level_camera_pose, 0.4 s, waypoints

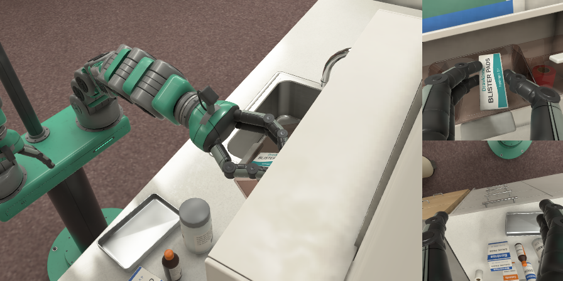R -486 704 585, 0 100 0, 65 0 76, 126, tips 0 -75 146, 12 74 147, -12 74 147. L 70 442 390, 76 9 -65, -65 24 -73, 27, tips 0 22 145, 12 -22 146, -12 -23 147. Camera 1865, -3 71 70, 100 5 0
R378676396500600500565500576126t500500500i500500500m500500500 L518611347576509435435524427027t500500500i500500500m500500500

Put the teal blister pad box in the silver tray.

L495584362578504438439522424013t500485494i500512496m500515495
